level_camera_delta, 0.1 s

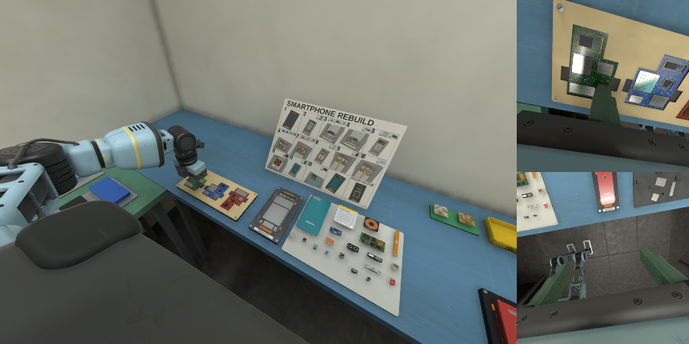R 458 237 -45, 0 100 0, 88 0 -48, 110. L -242 533 501, 0 100 0, 85 0 -53, 0. Base. Head 29 43. Camera 1379, 0 68 73, 100 0 0

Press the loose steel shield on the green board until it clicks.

R500500500 L500514500500500500501 B500500500
